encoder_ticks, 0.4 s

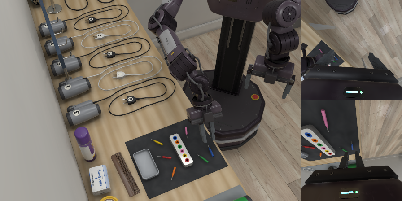R joints 67 6 -53 57 -65 -34 75, 679 57 60, 41 36 -84, -62 78 3, 21. L joints 130 28 -121 85 -84 35 139, 537 192 222, 0 0 -100, 0 100 0, 110. Torso joints 643. Camera 1309 145 1064, -56 -27 -79, -38 92 -4
2809,2117,1442,2691,1314,1656,2903,21,3526,2370,668,3011,1094,2446,3624,110,643

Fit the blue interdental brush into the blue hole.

2839,2049,1413,2577,1343,1646,2877,21,3526,2370,668,3011,1094,2446,3624,110,643
